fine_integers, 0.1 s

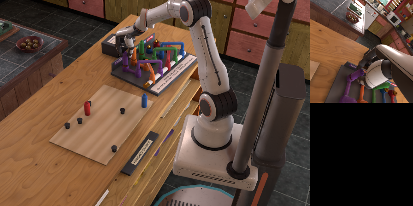R 576 -474 120, 0 -1 -100, 87 -50 0, 6, tips 11 47 177, 33 85 178, 10 63 99, -14 59 88, -30 57 80. Base. Camera 84 1125 1234, 15 -74 -65, -97 -23 5
57560,-47380,12035,27105,15750,-77,604,1091,4681,17652,3254,8481,17821,951,6349,9881,-1402,5945,8838,-3040,5739,7989,0,0,0

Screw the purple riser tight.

57535,-47371,12035,27118,15740,-85,0,2391,5381,17352,2454,7881,17521,949,6339,9881,-1407,5943,8857,-2992,5745,7988,-6,3,3
